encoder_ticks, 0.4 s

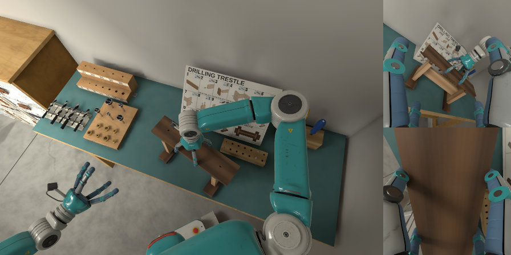R joints 83 57 -85 111 -89 76 -2, 423 -203 189, 0 0 -100, -30 -95 0, 123, tips 0 -70 123, 67 0 124, 0 67 124, -68 0 124. L joints 87 77 -114 129 -90 -32 -11, 420 132 309, 45 -89 -8, 5 -7 100, 126, tips 0 73 123, 73 0 123, 0 -73 123, -73 0 123. Torso joints 572. Base. Camera 116 -114 1025, 42 -13 -90, -42 -91 -7
2994,2697,1081,3307,1032,2914,2021,123,0,-70,123,67,0,124,0,67,124,-68,0,124,3033,2924,747,3521,1029,1682,1926,126,0,73,123,73,0,123,0,-73,123,-73,0,123,572,0,0,2048

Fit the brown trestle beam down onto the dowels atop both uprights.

2983,2693,1076,3305,1020,2905,2022,109,0,-15,120,-8,-1,105,-5,-11,102,15,-1,100,3033,2923,748,3520,1030,1682,1925,126,0,73,123,73,0,123,0,-73,123,-73,0,123,572,0,0,2048
